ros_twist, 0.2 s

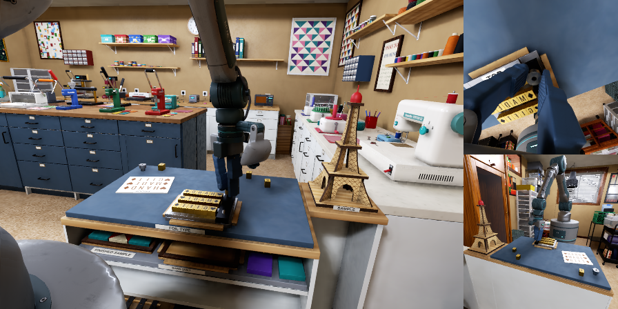R 539 -53 65, -3 -7 -100, -45 -89 8, 22. Base. Camera 11 -259 340, 89 35 -30, 38 -92 3

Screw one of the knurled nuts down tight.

twist: {linear: {x: -0.012, y: 0.012, z: -0.001}, angular: {x: 0.03, y: 0.00, z: -1.45}}
gripper: {position: 0.000}
cmd_vel: {linear: {x: 0.000, y: 0.000}, angular: {z: 0.00}}
